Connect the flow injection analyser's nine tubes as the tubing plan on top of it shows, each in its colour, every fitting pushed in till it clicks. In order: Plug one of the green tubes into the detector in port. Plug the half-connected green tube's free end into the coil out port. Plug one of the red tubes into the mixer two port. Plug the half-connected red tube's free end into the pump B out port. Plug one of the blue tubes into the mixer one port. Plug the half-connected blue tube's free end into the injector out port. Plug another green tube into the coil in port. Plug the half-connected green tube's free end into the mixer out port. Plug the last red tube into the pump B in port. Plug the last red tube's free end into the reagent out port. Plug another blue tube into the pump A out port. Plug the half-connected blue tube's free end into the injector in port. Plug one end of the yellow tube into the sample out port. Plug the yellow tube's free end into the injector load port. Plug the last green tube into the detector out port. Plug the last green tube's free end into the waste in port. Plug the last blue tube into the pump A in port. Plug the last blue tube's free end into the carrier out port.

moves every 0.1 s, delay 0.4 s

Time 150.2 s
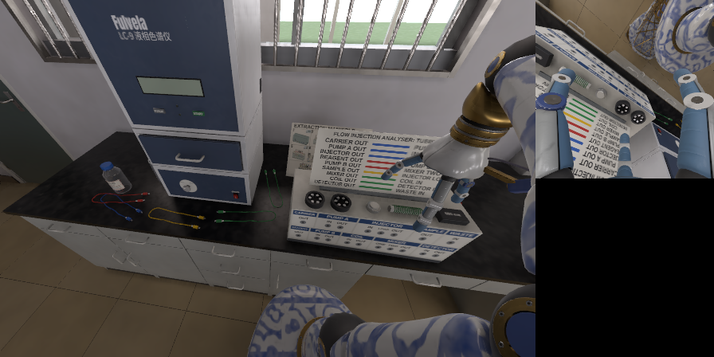C543 R587580320500600501400500500142t500418647i571541647m429541647e548535250 E501543

hold
E491500
E467501
E433502
E400503
E376504
E365504
E371504
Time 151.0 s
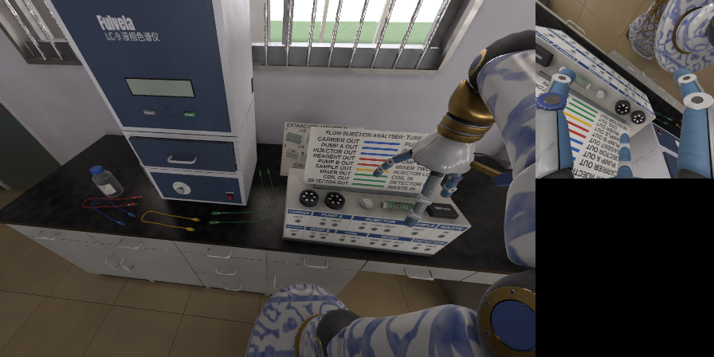C544 R580580325500600501400500493142t500418647i571541647m429541647e547535253 E497544

E391503
E425502
hold
hold
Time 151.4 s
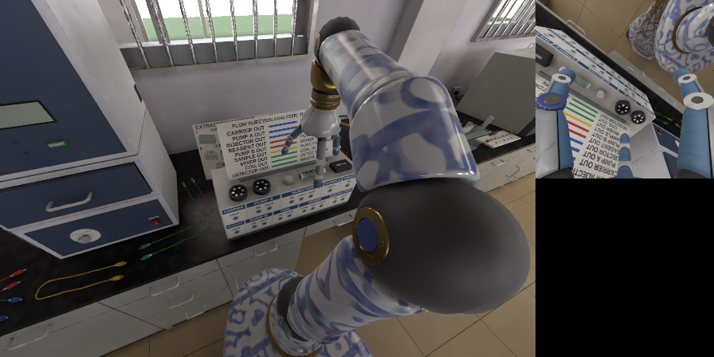C544 R524579351500600501417500445142t500418647i571541647m429541647e530535272 E467544

hold
hold
hold
hold
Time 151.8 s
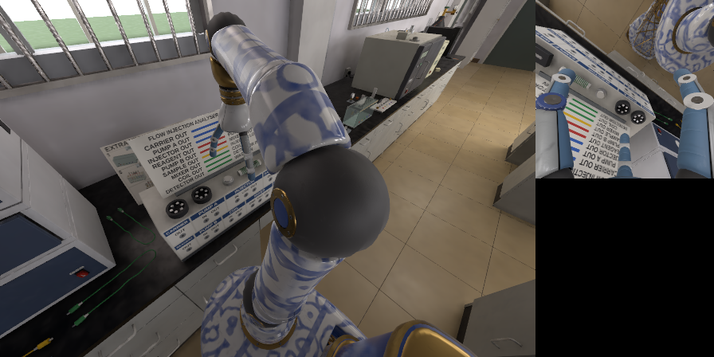C545 R485579351500600500438500421142t500418647i571541647m429541647e516535278 E449545

hold
E494500
E477501
E451502
E421503
E392503
E367504
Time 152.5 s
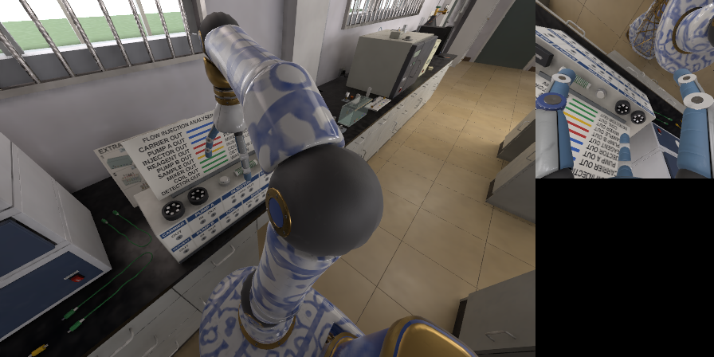C545 R483579351500600500440500420142t500418647i571541647m429541647e515535279 E447545

E348504
E336505
E330505
E333505
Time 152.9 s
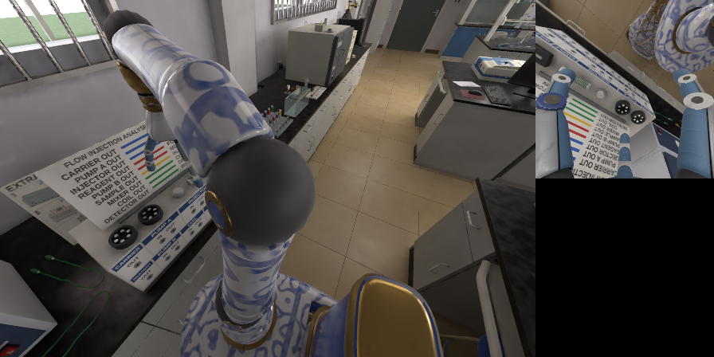C546 R444579337499600500470500405142t500418647i571541647m429541647e499535280 E428546

E343505
E359504
E382503
E410502
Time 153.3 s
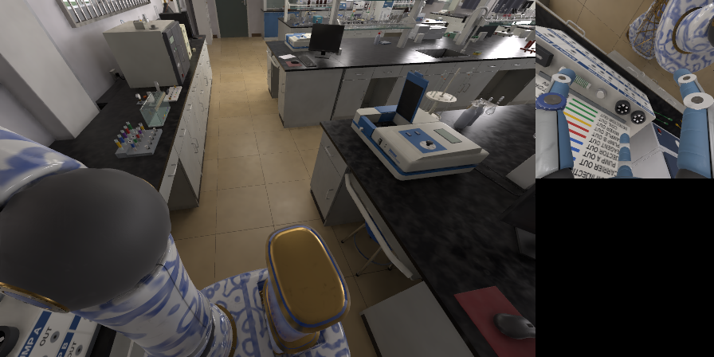C547 R390579274499600500539500408142t500418647i571541647m429541647e469534265 E388547

E442502
hold
hold
hold
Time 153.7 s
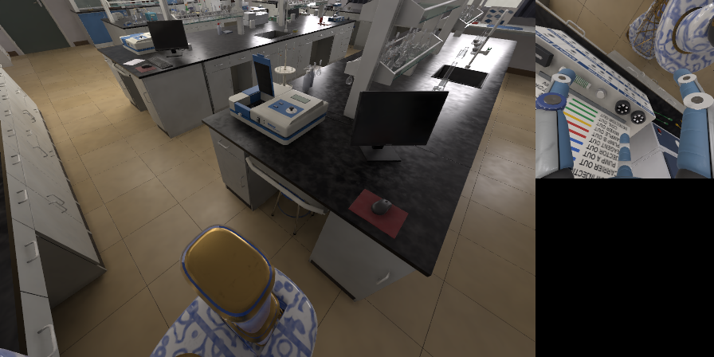C548 R386578203500600500584500445142t500418647i571541647m429541647e456534240 E354548

hold
hold
hold
hold
